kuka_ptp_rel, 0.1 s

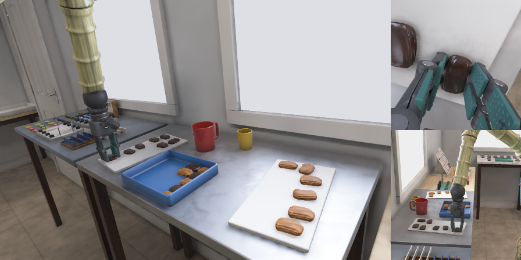R joints 129 -16 36 106 -40 -29 -17, 584 183 31, 0 1 -100, -100 4 0, 35. Torso joints 711. Base. Camera 193 -710 391, 67 68 -32, 68 -73 -12

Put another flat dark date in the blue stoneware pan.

PTP_REL {A1 1.03, A2 0.83, A3 0.50, A4 0.75, A5 0.24, A6 -0.54, A7 -0.30}
GRIP(33.4)
